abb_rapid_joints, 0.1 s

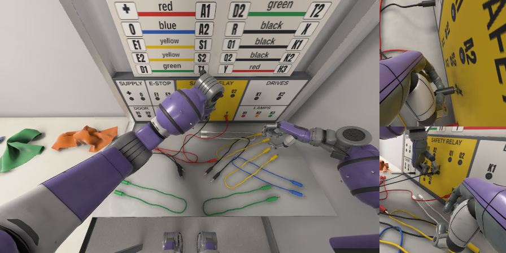R joints 14 48 10 90 109 -69 -49, 412 -311 916, 2 55 -83, 76 54 37, 12, tips 18 28 107, 18 66 107, 6 44 74, -10 40 66. L joints 67 -1 -51 80 23 -97 165, 556 -93 936, 48 -59 -65, 8 -70 70, 0, tips 13 -36 106, 18 -56 108, 7 -45 62, -10 -44 56. Torso joints 478. Base. Head 0 52. Camera 136 0 1361, 62 0 -79, 0 -100 0
T_ROB_R: MoveAbsJ [14.2,48.3,10.3,90.3,109.2,-68.7,-49.3], vmax, fine, tool0;
T_ROB_R: g_MoveTo 11.9;
T_ROB_R: Set_thumb [17.6,27.9,106.5];
T_ROB_R: Set_index [17.8,65.9,107.3];
T_ROB_R: Set_middle [6.1,43.7,74.3];
T_ROB_R: Set_ring [-10.1,40.0,66.1];
T_ROB_L: MoveAbsJ [67.4,-1.5,-51.3,80.4,22.6,-97.0,165.0], vmax, fine, tool0;
T_ROB_L: g_MoveTo 0.0;
T_ROB_L: Set_thumb [13.2,-35.8,105.5];
T_ROB_L: Set_index [18.5,-56.2,108.4];
T_ROB_L: Set_middle [6.6,-45.2,62.5];
T_ROB_L: Set_ring [-10.0,-43.8,55.6];
Set_torso [478.2];
Set_base [0.0,0.0,0.0];
Set_head [0.0,52.0];

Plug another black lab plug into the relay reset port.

T_ROB_R: MoveAbsJ [14.8,48.2,9.8,89.8,109.1,-68.7,-49.3], vmax, fine, tool0;
T_ROB_R: Set_thumb [18.0,27.6,106.3];
T_ROB_R: Set_index [17.7,66.0,107.3];
T_ROB_R: Set_middle [6.0,43.7,73.7];
T_ROB_R: Set_ring [-10.1,40.2,65.3];
T_ROB_L: MoveAbsJ [69.0,-1.6,-51.8,77.6,23.7,-95.1,164.6], vmax, fine, tool0;
T_ROB_L: Set_thumb [20.1,-56.2,93.0];
T_ROB_L: Set_index [23.5,-36.1,94.3];
T_ROB_L: Set_middle [6.6,-45.2,62.6];
T_ROB_L: Set_ring [-10.0,-43.9,55.1];
Set_base [0.1,0.0,0.0];
